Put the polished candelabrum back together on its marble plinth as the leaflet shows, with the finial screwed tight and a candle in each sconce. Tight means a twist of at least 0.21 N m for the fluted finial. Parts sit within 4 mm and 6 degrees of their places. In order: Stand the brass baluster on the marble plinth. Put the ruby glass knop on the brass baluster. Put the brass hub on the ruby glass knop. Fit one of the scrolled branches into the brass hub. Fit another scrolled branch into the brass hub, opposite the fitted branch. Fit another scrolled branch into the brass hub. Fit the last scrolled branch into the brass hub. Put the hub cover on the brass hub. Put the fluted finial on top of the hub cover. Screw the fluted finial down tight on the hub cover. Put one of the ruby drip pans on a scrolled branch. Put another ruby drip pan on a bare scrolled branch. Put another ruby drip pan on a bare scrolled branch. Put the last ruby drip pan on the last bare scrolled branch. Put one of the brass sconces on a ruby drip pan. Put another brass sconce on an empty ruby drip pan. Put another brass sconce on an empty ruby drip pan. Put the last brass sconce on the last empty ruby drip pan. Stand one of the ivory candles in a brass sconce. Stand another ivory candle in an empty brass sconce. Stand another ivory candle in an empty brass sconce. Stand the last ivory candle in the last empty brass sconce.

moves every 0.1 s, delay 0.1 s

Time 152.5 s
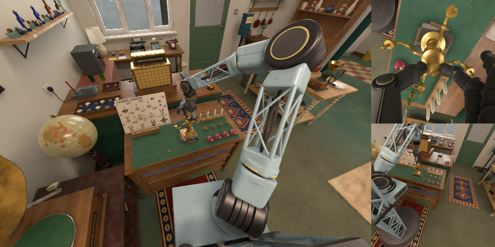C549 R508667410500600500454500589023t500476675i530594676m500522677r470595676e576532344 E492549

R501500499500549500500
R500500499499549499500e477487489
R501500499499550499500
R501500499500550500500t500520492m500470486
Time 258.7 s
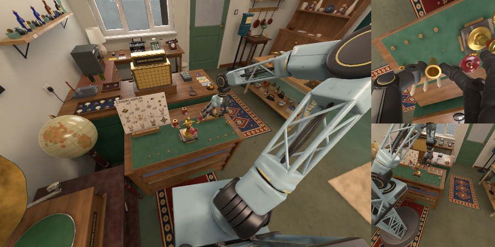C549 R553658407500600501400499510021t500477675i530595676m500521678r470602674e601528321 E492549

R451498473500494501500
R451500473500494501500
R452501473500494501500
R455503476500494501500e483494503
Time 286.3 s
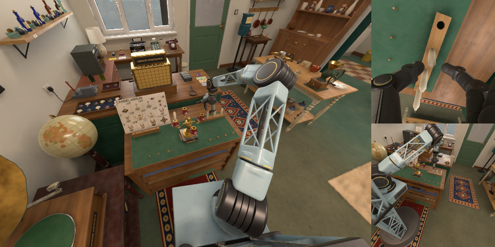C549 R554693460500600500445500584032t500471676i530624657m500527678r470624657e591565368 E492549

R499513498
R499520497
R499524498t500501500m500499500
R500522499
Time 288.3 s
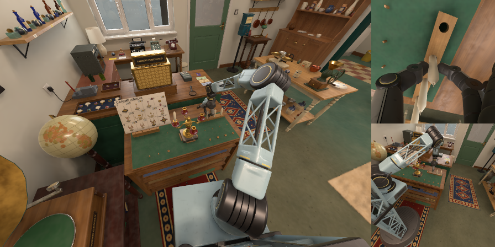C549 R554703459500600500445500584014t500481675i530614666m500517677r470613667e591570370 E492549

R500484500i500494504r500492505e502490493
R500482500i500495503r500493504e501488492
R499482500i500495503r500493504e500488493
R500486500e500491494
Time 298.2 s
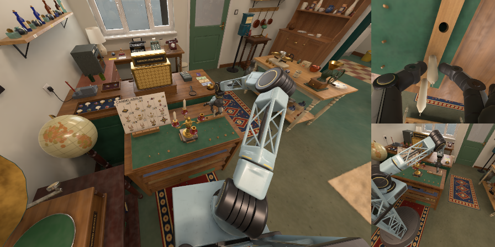C549 R572704465500600500445500584020t500477676i530624657m500520678r470625657e598575370 E492549

Rt500501500m500499500
Rt500504498i500497503m500493497r500498502
Rt500508497i500494506m500486494r500494505
Rt500511496i500492507m500482493r500493506
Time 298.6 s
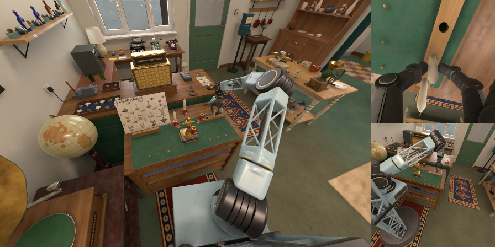C549 R572704465500600500445500584015t500479676i530624658m500517678r470624657e598575370 E492549

Ri500493506m500484493r500492506
R500499500t500511496i500490508m500484494r500492506
R500496500i500492506r500492506e502497498
R500491500i500493505r500492505e502494496
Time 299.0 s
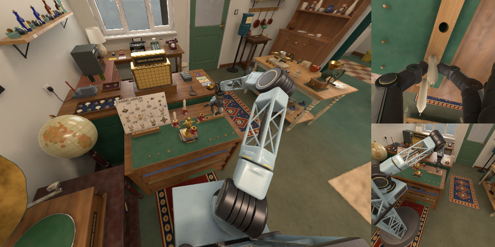C549 R572704464500600500445500584014t500480675i530614666m500516678r470614665e599575369 E492549

R500486500r500492505e500491495
R499482500r500492505e499489494
R500482499i500498501r500492505e499488494
R501485500r500492504e499490495
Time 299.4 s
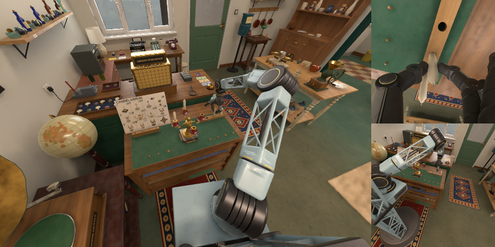C549 R572697465500600500445499584014t500480675i530609670m500516678r470604671e599571367 E492549

R500489500i500498501r500493504e500493496
R500494500i500496502r500494503e500496498
R500498500e500497499
Ri500496502e500498500
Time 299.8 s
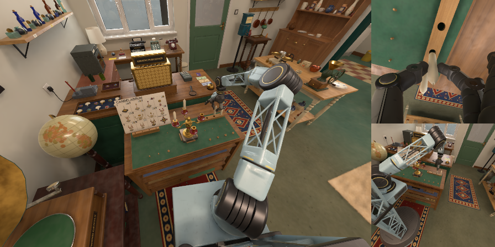C549 R572693465500600500445499584014t500480675i530604672m500516678r470596676e599569366 E492549

Ri500496502
Ri500496502
R499499496i500496502
R497494490
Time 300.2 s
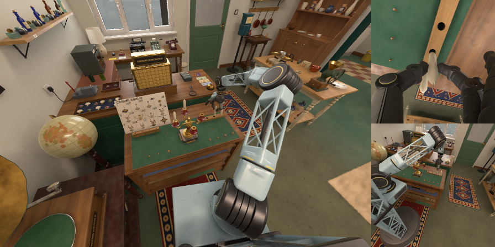C549 R572693464500600500445500584014t500480675i530600674m500516678r470595676e599569366 E492549

R492487482i500497501
R487479472
R483473463i500497501
R480469458e496459468
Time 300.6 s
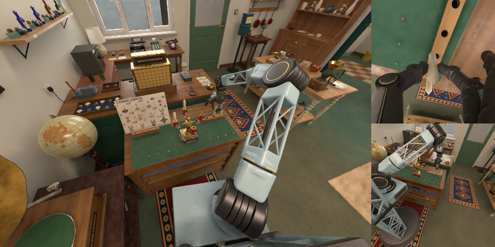C549 R568686455500600501445499584014t500480675i530596676m500516678r470595676e598557358 E492549

R479468457e495460466
R479468456e493460465
R478467457e491461464
R477467457e488463463
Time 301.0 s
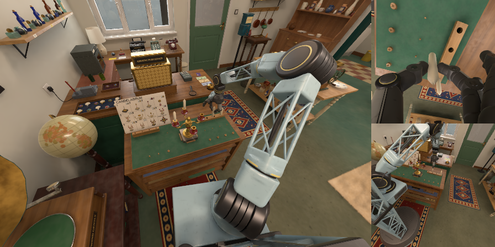C549 R559672437500600502445499584013t500480675i530595676m500516678r470595676e595540344 E492549

R477467457e487464462
R477466457e485465460
R477467457e483467459
R476468457e481470457
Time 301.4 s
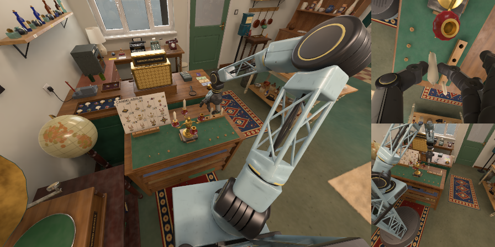C549 R549658419500600502445499584013t500480675i530595676m500516678r470595676e588525327 E492549

R474469458e478471457
R472471458e475473457
R467475460e473476460
R461480462499500501500e471480465
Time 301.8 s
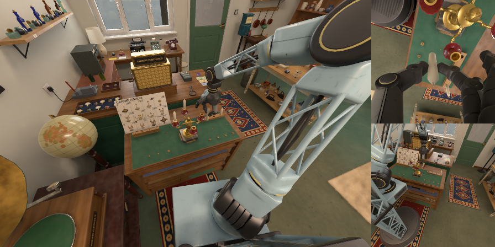C549 R538644401500600502445499584013t500480675i530595676m500516678r470595676e577513309 E492549

R457489467e473485474
R456499473e479492487
R464508482e487498499
R478512490e496501505
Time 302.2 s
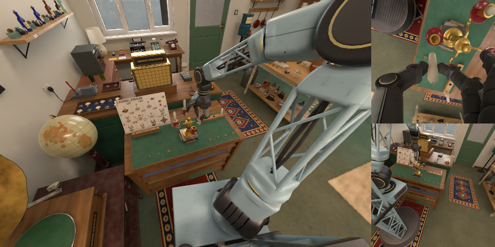C549 R521641388500600502445498584013t500480675i530595676m500516678r470595676e568509303 E492549

R490511495
R497506499
hold
hold
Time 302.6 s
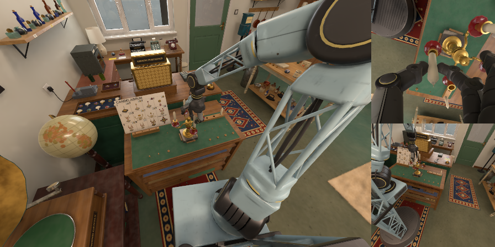C549 R517644386499600501445499584013t500480675i530595676m500516678r470595676e568510305 E492549

hold
R500503500
R499505500
R499506500
R499507500501500500500
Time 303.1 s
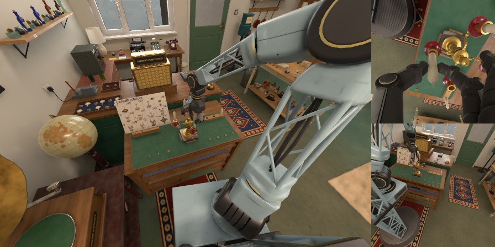C549 R516645386499600501445499584013t500480675i530595676m500516678r470595676e568510306 E492549

R500507499
R501507499
R501506500
R500506501
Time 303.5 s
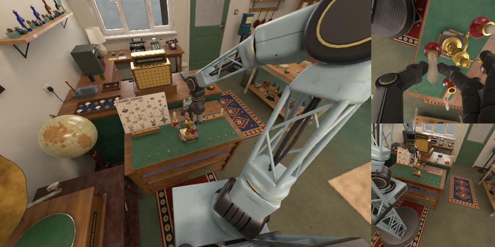C549 R517648385499600502445498584013t500480675i530595676m500516678r470595676e568511307 E492549

R499506500
R499507500
R500507500
R500507500
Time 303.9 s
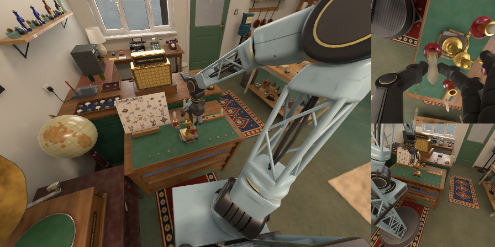C549 R516650386499600502445498584013t500480675i530595676m500517678r470595676e569511309 E492549

R500507500
R499507500
R499505500
hold
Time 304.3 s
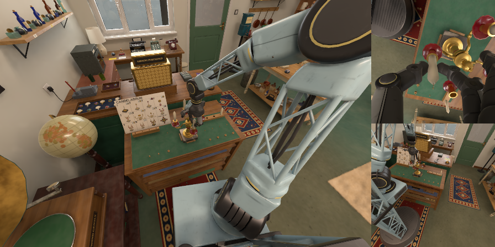C549 R516653386499600502445498584013t500480675i530595676m500517678r470595676e569512311 E492549

hold
Rt500508497m500487495
Rt500503499m500496499
R500501500t500499500m500501500
hold
Rt500499500
Rt500499500m500501500
Rt500497500m500503500
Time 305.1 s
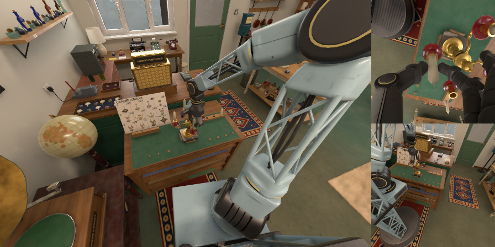C549 R516652386499600502445498584017t500478675i530595676m500519678r470595676e569512311 E492549

Rt500492500i500510495m500508500r500510495
Rt500492500i500517491m500508500r500517491
Rt500495500i500517490r500519489
R500500500i500516489r500515489
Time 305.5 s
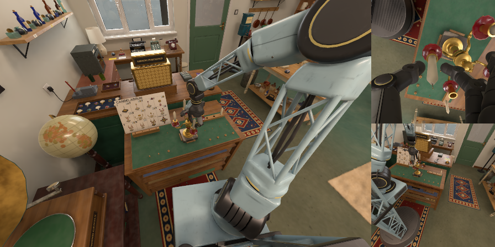C549 R516652386499600502445498584032t500471676i530610668m500527678r470610668e569512311 E492549

R500492500i500513490r500511491
R501482501i500510492r500509492
R505471506i500506495r500507494
R512469514e502495484
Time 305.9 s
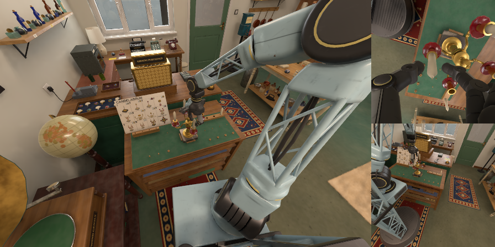C549 R517645387499600502445498584034t500471676i530623658m500527678r470622658e567510305 E492549

R523489526
R533513538i500501499
R537527544
R537528544
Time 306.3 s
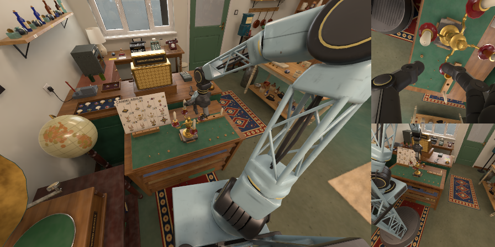C549 R529646400499600501445498584034t500471676i530624657m500527678r470624657e576515314 E492549

R537526542
R537527543500500499500e526526534
R538527543
R538527543
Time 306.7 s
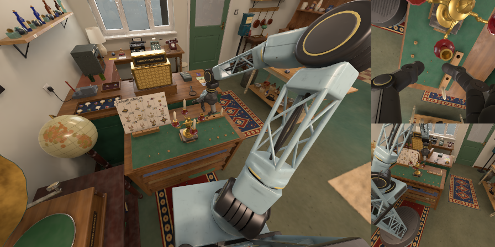C549 R544657418499600500445500584034t500471676i530625657m500527678r470624657e588527331 E492549

R536526543
R536527543
R538527543e519532528
R538527543e518533527
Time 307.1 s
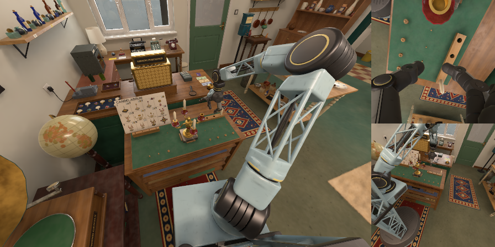C549 R560668437499600500445500584034t500471676i530625657m500527678r470624657e596541344 E492549

R537527543e515534526
R536527543501500499500e512536526
R536527543e511537526
R537528542e509538526
